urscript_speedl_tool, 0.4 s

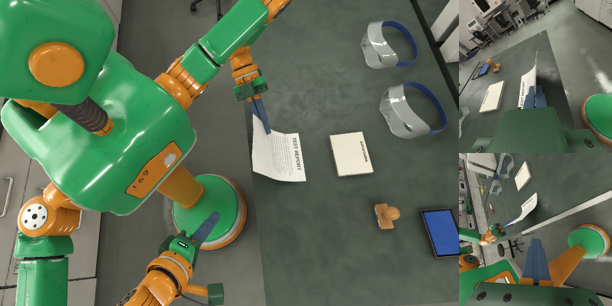R -109 568 76, 31 70 64, -31 72 -63, 0. L 7 680 324, 28 54 -79, -93 35 -9, 2. Camera 1610, -12 93 36, 99 13 0

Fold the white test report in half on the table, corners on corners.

speedl(in_tool([0.000, 0.021, 0.020, 0.00, 0.00, 0.00]), a=5) # right
rq_move(254) # right
speedl(in_tool([-0.022, 0.012, 0.017, 0.00, 0.00, 0.00]), a=5) # left
rq_move(255) # left
